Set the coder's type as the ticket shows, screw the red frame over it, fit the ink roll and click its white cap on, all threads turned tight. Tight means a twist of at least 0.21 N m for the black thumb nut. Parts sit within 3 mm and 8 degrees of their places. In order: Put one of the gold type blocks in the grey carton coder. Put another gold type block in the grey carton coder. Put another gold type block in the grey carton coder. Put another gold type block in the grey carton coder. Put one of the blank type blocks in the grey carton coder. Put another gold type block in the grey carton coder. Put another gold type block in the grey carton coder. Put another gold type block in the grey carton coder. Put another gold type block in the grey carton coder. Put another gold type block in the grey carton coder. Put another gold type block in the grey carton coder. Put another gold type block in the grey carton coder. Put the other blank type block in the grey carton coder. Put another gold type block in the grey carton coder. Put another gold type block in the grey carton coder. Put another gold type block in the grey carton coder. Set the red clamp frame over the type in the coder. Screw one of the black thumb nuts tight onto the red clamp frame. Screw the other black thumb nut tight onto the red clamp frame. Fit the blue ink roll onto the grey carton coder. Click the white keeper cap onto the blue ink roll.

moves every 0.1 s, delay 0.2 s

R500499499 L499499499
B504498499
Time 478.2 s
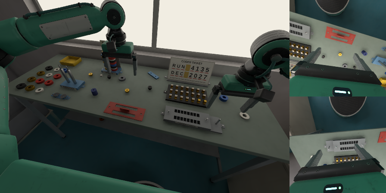C546 R576582312500600500402500518110e652541261 L475573356500600499402500517110e390532323

B514491495
B527483490
B537476486
B544472484
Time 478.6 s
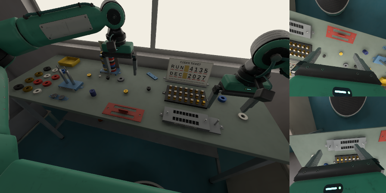C546 R576581312500600500402500518110e653541262 L476572356501600500402501517110e390532323

B546470484
B543472485
B536477487
B525484490
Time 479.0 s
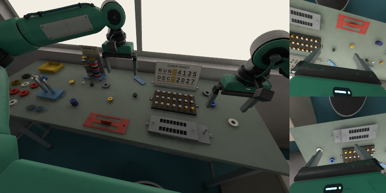C546 R576582312500600500402500518110e649541259 L475573356500600499402500517110e387532320

B512492495
hold
hold
hold
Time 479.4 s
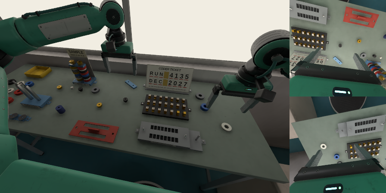C546 R575582311499600500402499518110e651541259 L475573355499600499402500517110e388531322

hold
L503501502
R500500500
hold
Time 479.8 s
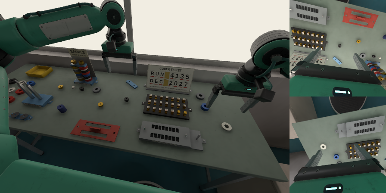C546 R576582312500600500402500518110e653541261 L475573356500600499402500517110e390532324

hold
hold
R511500497500503500500 L504503499500504500496
R525501494500506500500 L509507498500509500489
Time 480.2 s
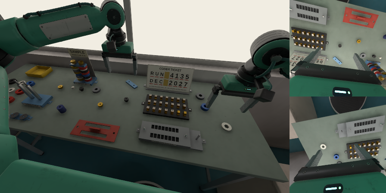C546 R576582312500600500402500518110e652541261 L475573356500600499402500517110e390532324

R538501490500508500500 L515510497500513500500
R546501488500510500500 L518512496500516500493
R549502488500512500500 L518514497500518500500
R549502489500512499500 L517515497500518500493
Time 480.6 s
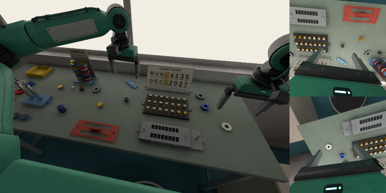C546 R588582309499600500404500527110e657544251 L480576355500600499405500532092e392533325

R549501489500512499500 L517515498500518500500
R549501489500511499500 L517514498501518499493
R549501488500511499500 L518514497501517499500e516505508
R549501488500512499500 L518514496500517500493
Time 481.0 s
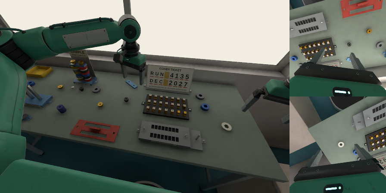C546 R610584304499600500410499544110e662549232 L488583355499600499418500557078e399537330

R549501488500512500500 L517514497500518500500
R548501489500512500500 L517514498500518500493
R547501489500511499500 L517514498500518500500
R545501490500510499500 L517514497500518499493
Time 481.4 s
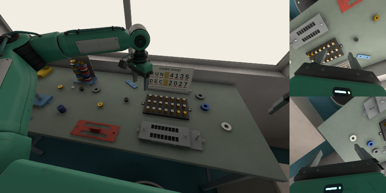C546 R633585299499600500420499560110e663553215 L496590354499600499436500577064e405540333

R536500492500509499500 L517514497500518499500
R524500494500506499500 L517514498501517499493
R511500496500503499500 L517514498501517500500e517505505
R502499498 L517514497500518500493
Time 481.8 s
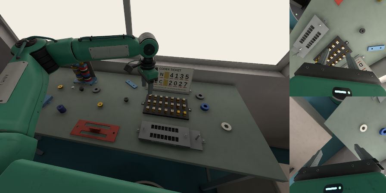C546 R651586295499600500429500571110e662555206 L504596353500600499460500592050e412544336

L517514497500518500500
L517514497500518499494
L517514497501517499500
L517514497501517500493
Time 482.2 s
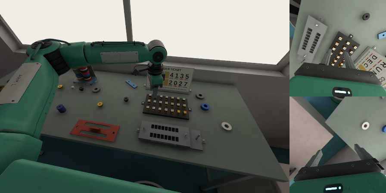C546 R653585294500600500430500572110e662555205 L513603352499600500486500599037e420546338

L514514498500517500500
L512514498500516499500
L508518498500510499500
L504521498e507509501
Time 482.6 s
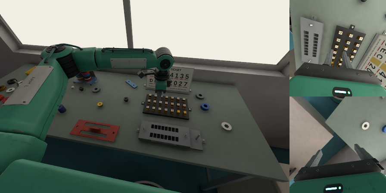C546 R653585294500600500430500572110e661555205 L520609352500600500512501599030e427551340

L501521499
L500518499
L500510499
hold
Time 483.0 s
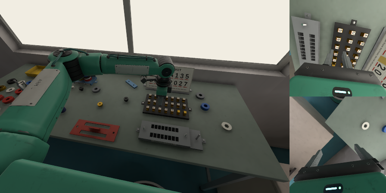C546 R652585294500600500430500572110e662555205 L522618351500600499518501598030e430554340

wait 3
R498498499 L498499499
L497499498
R498498499
hold
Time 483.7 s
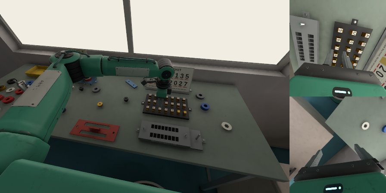C546 R652585294500600500430500572110e662555205 L522620351500600500518500598030e430556340

hold
L499508498
L499517497500500501500
L499522498
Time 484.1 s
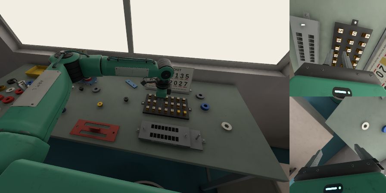C546 R652585294500600500430500572110e662555205 L522620351500600500518500598030e430556340

L499521499
L499520499
L499516499
L499509499
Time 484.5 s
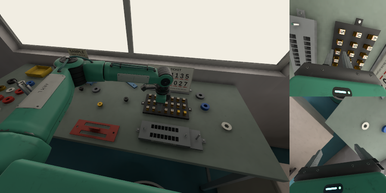C546 R652585294500600500430500572110e662555205 L522630351499600500518501598030e431561340

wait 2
L499499499
hold
L499499500501500499500
L499500500501500499479
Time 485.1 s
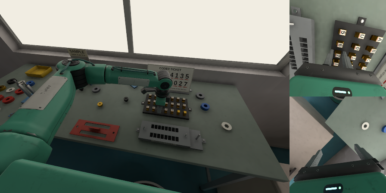C546 R652585294500600500430500572110e662555205 L522634351499600500518501598030e431564340

L499500500
hold
hold
L499497499
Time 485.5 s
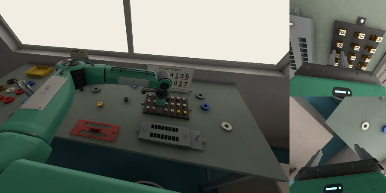C546 R652585294500600500430500572110e662555205 L522634351500600500518500598016e431564340

L499488499500500500494e500492500
Re500497500 L499477498e501486501
L501473494e502486501
R499499498 L503476486e505488501
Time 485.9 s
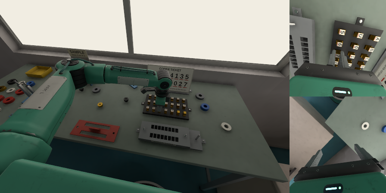C546 R652586294500600500430500572110e661555205 L522633351500600500518500598015e430564340

L508481475
L512490464
L514495456
L515497453
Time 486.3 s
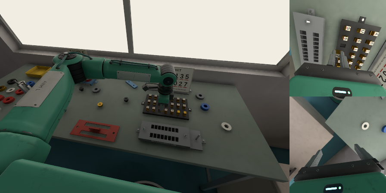C546 R652585294500600500430500572110e662555205 L525622343500600501518499598015e432557340

L515498452
L515498453499500500500e525500500
L514498455e527498499
L513499460e527501498
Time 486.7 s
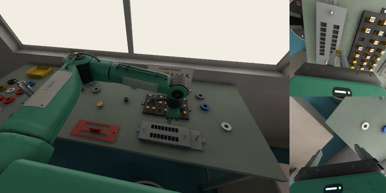C546 R652585294500600500430500572110e661555205 L532621322499600501518499598015e440558341

L510506471e521506498
L507514482e515510498
L504517491e508511499
L502516497e505511499
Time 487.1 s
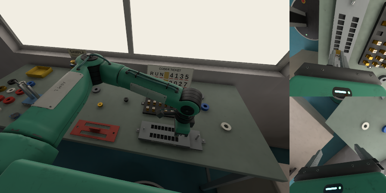C546 R652586294500600500430500572110e661556205 L537624308499600500518500598015e451558340

L500510499e503508499
Le500502500
hold
hold
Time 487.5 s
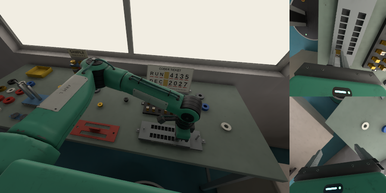C546 R652586294500600500430500572110e661556205 L538630306499600500518500598015e453563340

hold
L500500500
L501501501500501499500
L500502500
L499503500
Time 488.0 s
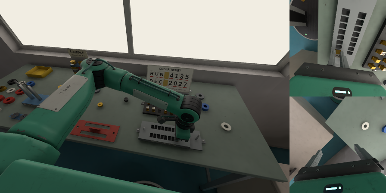C546 R652586294500600500430500572110e661555205 L539630307499600500518500598015e453563340

L499504500
L499504499
L499504499
L499503499
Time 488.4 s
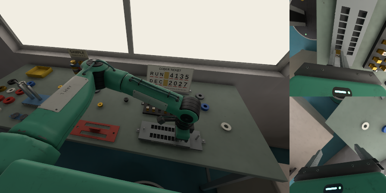C546 R652586294500600500430500572110e661555205 L539632307500600500519500598015e453564340

L499503499
L499503499
L499502500
hold
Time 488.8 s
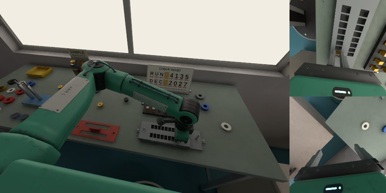C546 R652586294500600500430500572110e661555205 L539634307500600500519500598015e453565339

hold
hold
L499499499500500500515
hold
hold
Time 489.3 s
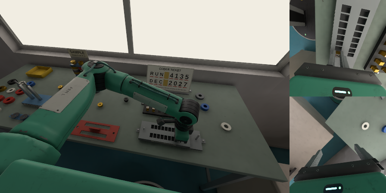C546 R652586294500600500430500572110e661555205 L539634307500600500519500598017e453565340

hold
L499493500
L499481500
L499476506
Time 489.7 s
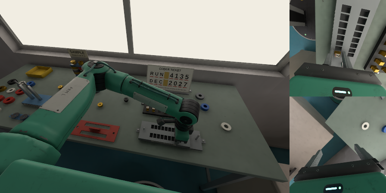C546 R652586294500600500430500572110e661555205 L539634307500600500519500598030e453565339

L499479516
L500487529
L502494542e493494501
L502498551
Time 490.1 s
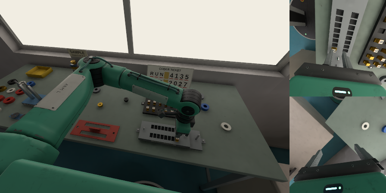C546 R652586294500600500430500572110e661555205 L539625312500600500519500598030e452561340

L502499554
L502500554501499500500
L501500553
L501500550e508499500
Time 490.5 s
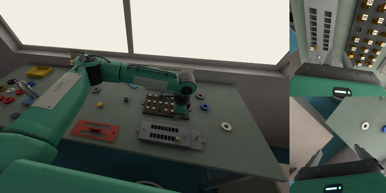C546 R652585294500600500430500572110e661555205 L541624335500600499519501598030e448559340

Re500500501 L502501546e510499499
L502506535501500500500
L500514520
L498522509
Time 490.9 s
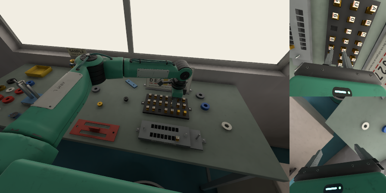C546 R652585294500600500430500572110e661556205 L542624356500600499518501598030e450560340

L499521503
L500516499
hold
hold
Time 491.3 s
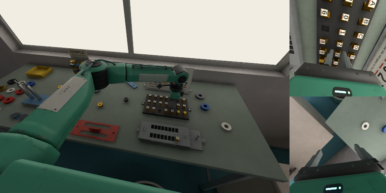C546 R652585294500600500430500572110e661555205 L542634360500600500518500598030e452565340

hold
L498499499500500500479
hold
hold
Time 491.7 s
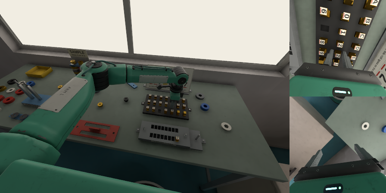C546 R652585294500600500430500572110e661555205 L542635360500600500518500598030e452566340

hold
L499493499
L499481499500500500494
L499472495
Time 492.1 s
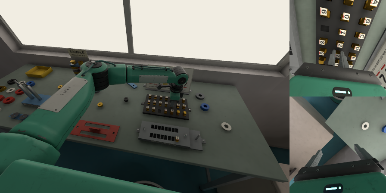C546 R652585294500600500430500572110e661555205 L541634360499600500518500598015e452566339

L497472488e497483501
Re500500502 L495479475
L492488462
L491496452e491496501
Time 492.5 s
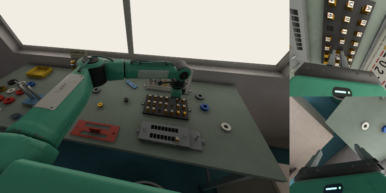C546 R652586294500600500430500572110e661555205 L541626358500600500518500598015e451561340

L491496448
L490497446
L490497446
L491498447
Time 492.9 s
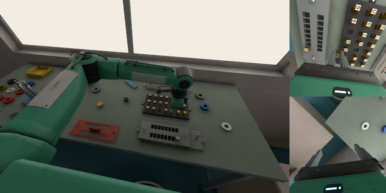C546 R652585294500600500430500572110e661555205 L538622336500600501518500598015e446557340

L491498449e505497500
L493502458
L496509470
L499516483
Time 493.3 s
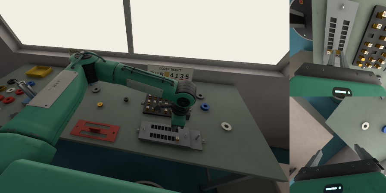C546 R652585294500600500430500572110e661556205 L534621314499600501518499598015e446557341

L501518493
L501515497
hold
hold
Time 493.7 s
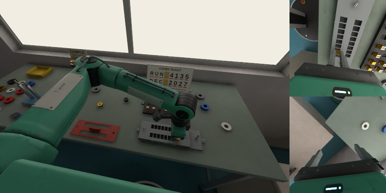C546 R652585294500600500430500572110e661555205 L534629308499600500518500598015e449561340

hold
hold
L499500500
L500501500
L500502500500501499500
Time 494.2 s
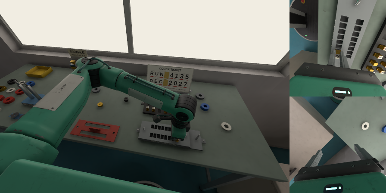C546 R652585294500600500430500572110e661555205 L534629307499600500518500598015e449562340

L499503500
L499504499
L499504499
L499504499
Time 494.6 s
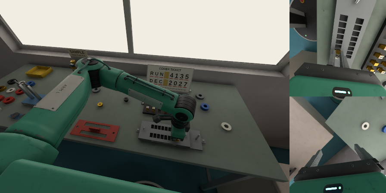C546 R652585294500600500430500572110e661555205 L535631308500600500519500598015e449563340

L499506500
L499504500
L499503499
L499502499
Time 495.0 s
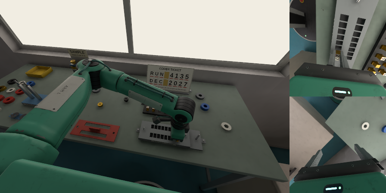C546 R652585294500600500430500572110e661555205 L535633308500600500519500598015e449564340

hold
hold
L499499499500500500515
hold
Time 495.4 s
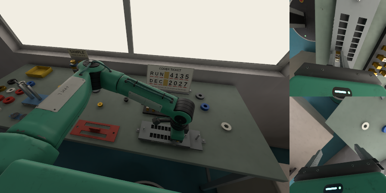C546 R652585294500600500430500572110e661555205 L535634308500600500519500598015e449565340

hold
hold
L499498500
L499488500
L498478502
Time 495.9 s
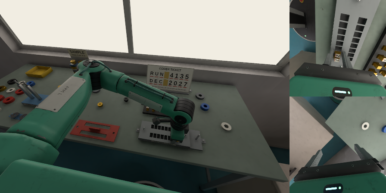C546 R652585294500600500430500572110e661555205 L535634308500600500519500598030e449565340

L496477508
L493482517
L488490531
L484496543e475493501
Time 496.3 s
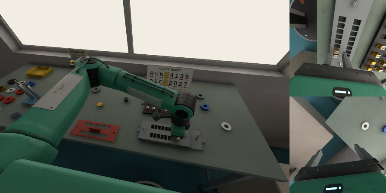C546 R652585294500600500430500572110e661555205 L534627310500600500519500598030e447561340

L482499548
L483499548
L483498548
L483498549
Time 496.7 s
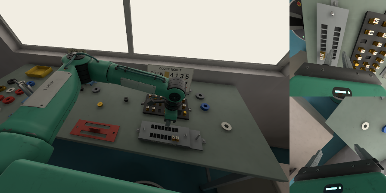C546 R652585294500600500430500572110e662555205 L528624327500600500519500598030e437558341

L482498549501499501500
L482499547e491498499
L484500542e493499499
Re500500501 L487503535e496502500
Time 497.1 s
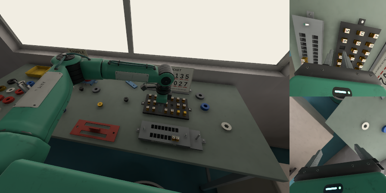C546 R652585294500600500430500572110e662555205 L521624348499600499519501598030e429558340

L491512523e501507500
L495519512e502510500
L498520504
L499518499
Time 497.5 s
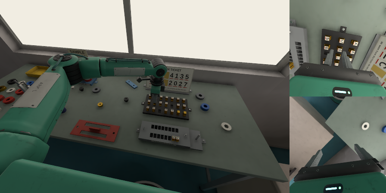C546 R652586294500600500430500572110e662555205 L516627364499600499518501598030e427560340

L499510499
L499503499
hold
hold
